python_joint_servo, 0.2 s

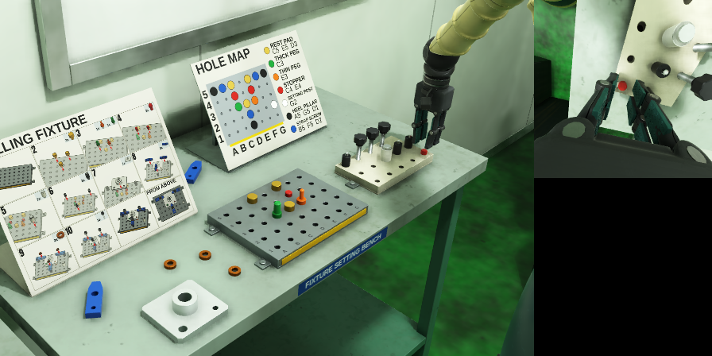R joints 160 21 -53 107 7 -45 -127, 444 -746 74, 1 1 -100, 91 -40 0, 27. Torso joints 480. Camera 290 883 913, 29 -80 -53, -93 -36 3
arm.servo_j([2.790, 0.360, -0.924, 1.861, 0.120, -0.794, -2.209])
arm.gripper.move(0.027)
torso.move(0.480)

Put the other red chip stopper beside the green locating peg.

arm.servo_j([2.779, 0.373, -0.918, 1.870, 0.117, -0.764, -2.206])
